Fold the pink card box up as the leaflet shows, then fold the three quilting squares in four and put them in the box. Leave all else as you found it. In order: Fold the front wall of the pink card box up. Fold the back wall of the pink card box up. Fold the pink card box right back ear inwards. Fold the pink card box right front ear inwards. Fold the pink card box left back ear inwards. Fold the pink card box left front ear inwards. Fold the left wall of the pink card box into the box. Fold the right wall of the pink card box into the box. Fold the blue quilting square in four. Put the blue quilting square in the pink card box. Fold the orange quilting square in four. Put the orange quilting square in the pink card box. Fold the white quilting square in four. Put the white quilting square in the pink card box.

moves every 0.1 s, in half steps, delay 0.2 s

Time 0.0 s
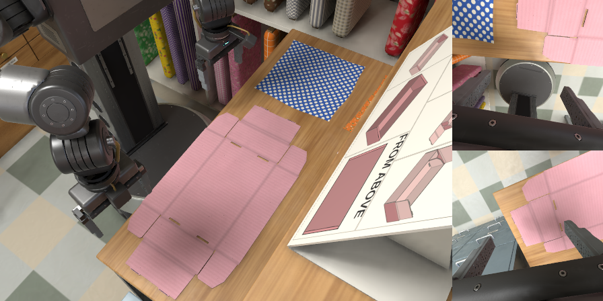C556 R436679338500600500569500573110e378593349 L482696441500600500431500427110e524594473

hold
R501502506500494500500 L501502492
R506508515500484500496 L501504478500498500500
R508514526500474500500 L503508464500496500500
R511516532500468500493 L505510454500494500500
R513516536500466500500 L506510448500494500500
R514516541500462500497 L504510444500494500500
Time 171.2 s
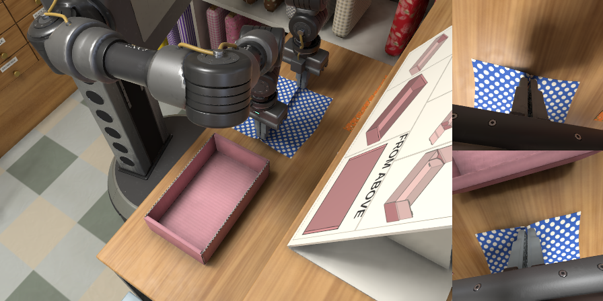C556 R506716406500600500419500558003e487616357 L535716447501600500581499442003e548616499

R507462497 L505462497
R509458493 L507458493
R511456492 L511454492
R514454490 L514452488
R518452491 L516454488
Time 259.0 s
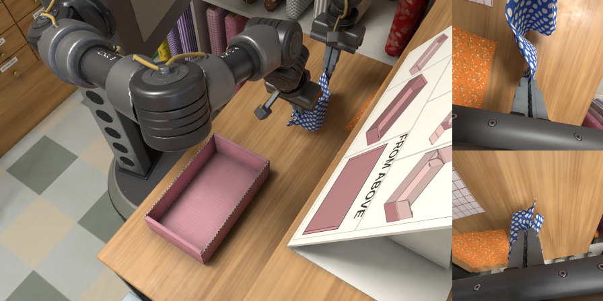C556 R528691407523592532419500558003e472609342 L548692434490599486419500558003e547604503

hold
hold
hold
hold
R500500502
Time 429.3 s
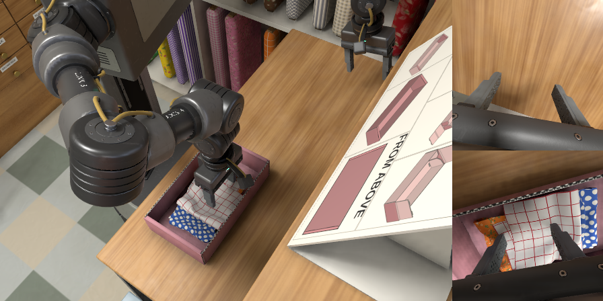C556 R480715365497600496441495419069e451616326 L573697435517598488421521557080e547608499

R500512500
R502508500
R502506500
R500506502
hold
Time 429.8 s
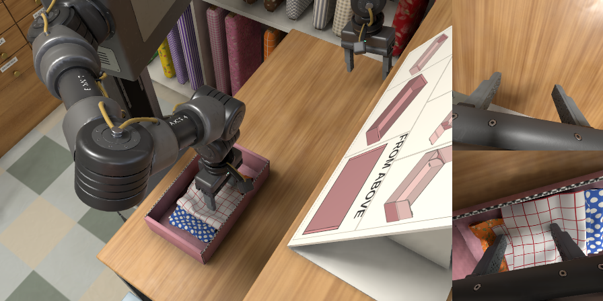C556 R480718365497600496441495419069e452618326 L573697435517598488421521557080e547608499

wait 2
R500500498
R498500498
R497500495
R497500495
R497500493
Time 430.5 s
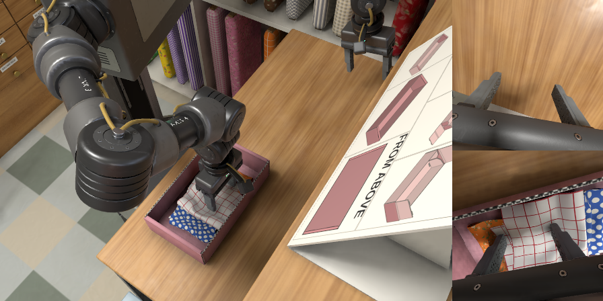C556 R480719365497600496441495419069e452618326 L573697435517598488421521557080e547608499

R497500495
R495500495
R495500495
R497500495
R498500498
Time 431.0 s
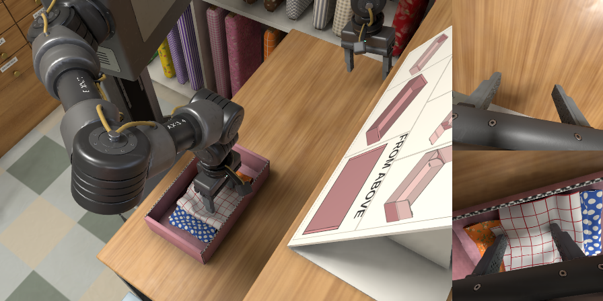C556 R479719364497600496441495419069e450619325 L573697435517598488421521557080e547608499

hold
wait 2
R498500498
hold
R497500495
R497500495
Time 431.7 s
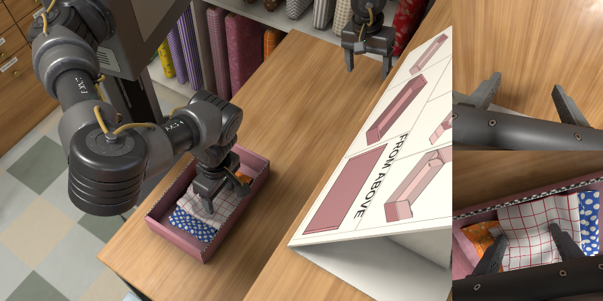C556 R479719363497600496441495419069e449619324 L573697435517598488421521557080e547608499

R497502495
R497500495
R495500495
R495500493
R495500495
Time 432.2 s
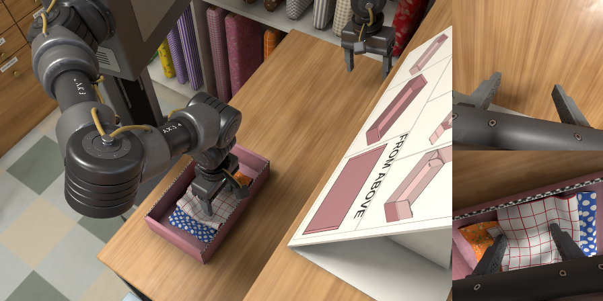C556 R478719362497600496442495419069e448619324 L573697435517598488421521557080e547608499

R497500495
R497500495
hold
R498500498
hold
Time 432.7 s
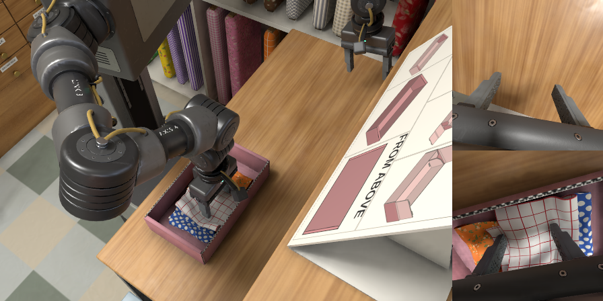C556 R477719361497600496441495419069e446619323 L573697435517598488421521557080e547608499

hold
R498500498
R496500497
R497500495
R497500495
R497500495e500494502
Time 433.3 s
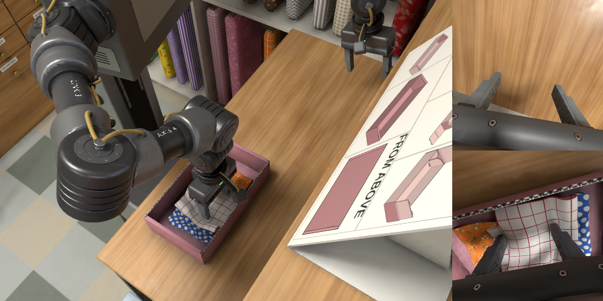C556 R476719360497600496441495419069e445619323 L573697435517598488421521557080e547608499

R497498495
R498494498
R498490500
R500486500
R500484500
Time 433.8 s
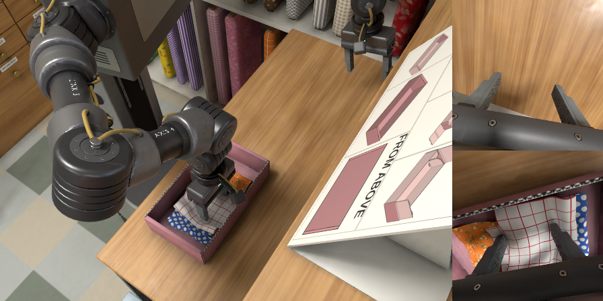C556 R476718359497600496441495419069e445618322 L573697435517598488421521557080e547608499

R500482500
R500480500498498500503
R500476500
R500474500500500500500
R500470500
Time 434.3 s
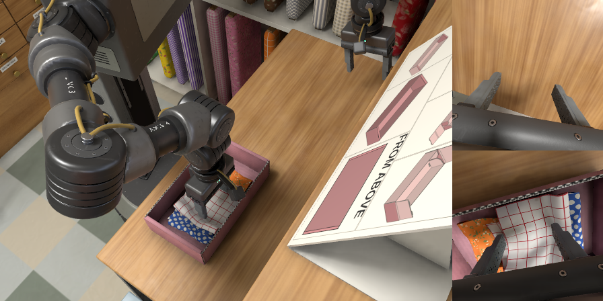C556 R476714359497600495442495419072e444615323 L573697435517598488421521557080e547608499

R502466500502500500508
R502462500
R502462500502500498505
R502460498
R500458498502500498507
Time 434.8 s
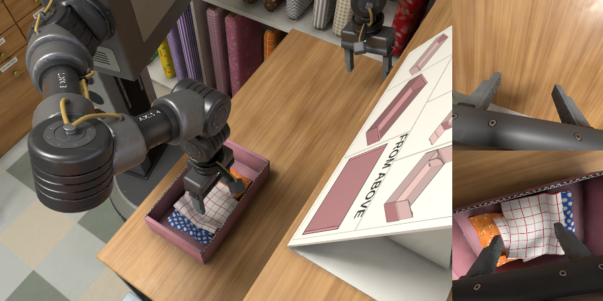C556 R476705359498600497442496419085e440610323 L573697435517598488421521557080e547608499

R502458498502500498500
R502458500502500498505e481472503
R502460500e483472504
R502462500502500500505e483474504
R502466500502500498500
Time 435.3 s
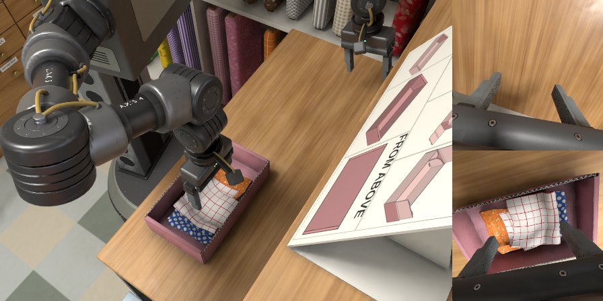C556 R477695359499600499442498419102e435604323 L573697435517598488421521557080e547608499

R502468498502500498503
R500474498
R500478498
R500486500
hold
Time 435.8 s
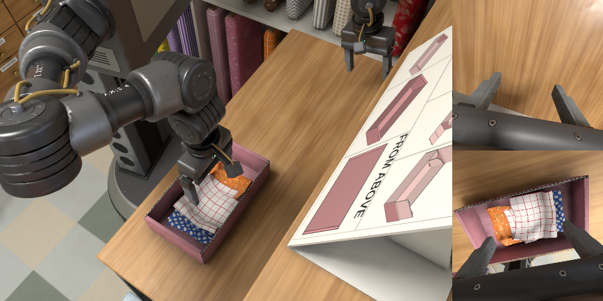C556 R477688359500600500442500419105e432601323 L573697435517598488421521557080e547608499

hold
hold
R500492498 L496494501500500500503
R499482496 L492488501500500502506
R497472493 L488482500
R493468493 L484482502500500502505
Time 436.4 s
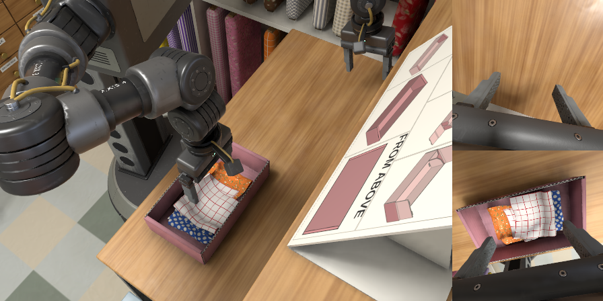C556 R477687358500600500442500419105e431599323 L573696435517598488421521557086e546607500

R493464491 L482478501
R493462491e477472507 L482478501502500500504
R493460491e476468509 L482476499
R493460491500500500503e476466511 L480476501502500502505
R494460489e476474509 L480474501
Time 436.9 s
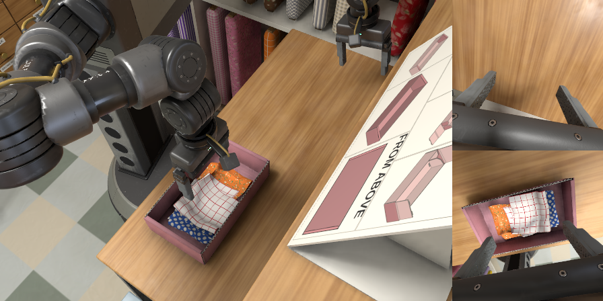C556 R476678356500600500442500419105e425594324 L568691435516598489420520557095e546603500

R494460489500500500504e478476509 L480476501500500502504
R493462491e478472511 L482478501
R495464491e480468515 L484478502502500500504
R495466493e482472513 L484480500
R495468493e484482510 L486482500502500502500
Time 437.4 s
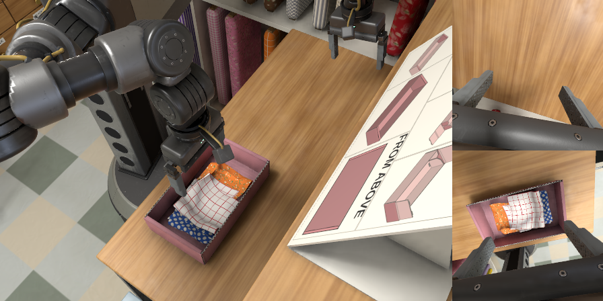C556 R474668354500600500442500419109e420588327 L564685436515598489420519557108e544599501

R495474493e489490504 L488486500
R497480493e491492505 L490488500
hold
hold
hold
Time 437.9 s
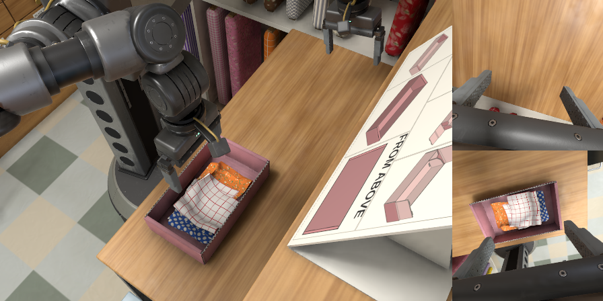C556 R473663352500600500442500419109e417585328 L561682436514598490420517557108e543597501

L500498500
R500498500
hold
hold
hold
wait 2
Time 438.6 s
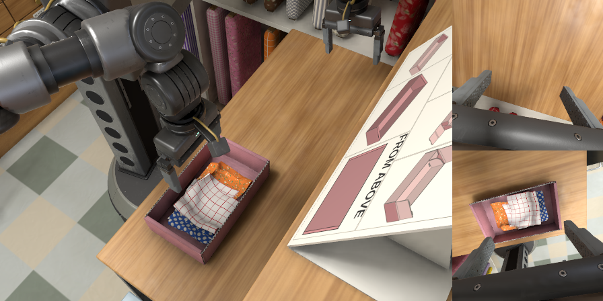C556 R473663352500600500442500419109e417585328 L561682436514598490420517557108e543597501

hold
hold
hold
hold
hold
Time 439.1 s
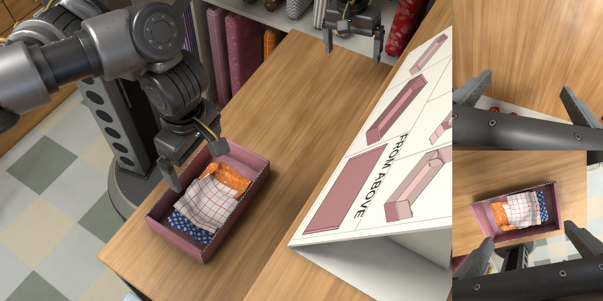C556 R473663352500600500442500419109e417585328 L561682436514598490420517557108e543597501

hold
hold
hold
hold
hold
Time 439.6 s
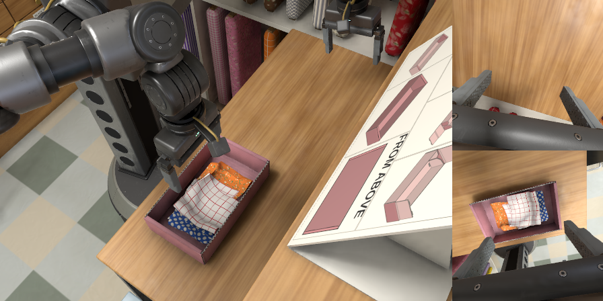C556 R473663352500600500442500419109e417585328 L561682436514598490420517557108e543597501

done
